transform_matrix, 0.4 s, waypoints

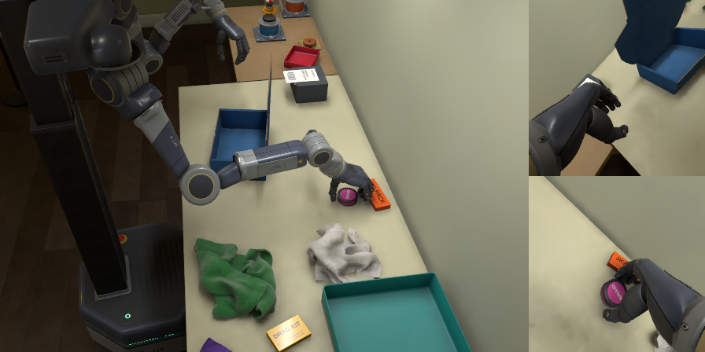R 631 -333 16, 1 0 -100, 100 1 1, 68, tips 14 5 124, 21 88 125, 4 89 125, -12 89 122, -27 90 109. L 426 245 151, -13 -16 -98, -78 62 0, 40, tips 15 -20 124, 21 -74 125, 4 -75 125, -12 -75 122, -28 -77 109. Base. Camera 140 -1222 1034, 19 70 -69, 96 -26 0
right matrix: -0.013 1.000 0.006 0.631 1.000 0.013 -0.002 -0.333 -0.002 0.006 -1.000 0.016; gripper: 0.068; thumb: 0.014 0.005 0.124; index: 0.021 0.088 0.125; middle: 0.004 0.089 0.125; ring: -0.012 0.089 0.122; little: -0.027 0.090 0.109
left matrix: -0.608 -0.783 -0.128 0.426 -0.766 0.622 -0.164 0.245 0.208 -0.001 -0.978 0.151; gripper: 0.040; thumb: 0.015 -0.020 0.124; index: 0.021 -0.074 0.125; middle: 0.004 -0.075 0.125; ring: -0.012 -0.075 0.122; little: -0.028 -0.077 0.109
base: 0.000 0.000 0.000

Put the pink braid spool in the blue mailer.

right matrix: -0.016 1.000 0.001 0.630 1.000 0.016 -0.001 -0.333 -0.001 0.001 -1.000 0.015; gripper: 0.051; thumb: 0.015 0.014 0.124; index: 0.021 0.082 0.125; middle: 0.004 0.079 0.125; ring: -0.012 0.079 0.122; little: -0.027 0.082 0.109
left matrix: -0.608 -0.783 -0.129 0.426 -0.766 0.622 -0.164 0.245 0.209 -0.001 -0.978 0.151; middle: 0.004 -0.074 0.125; ring: -0.012 -0.074 0.122; little: -0.028 -0.076 0.109
base: 0.000 0.000 0.001
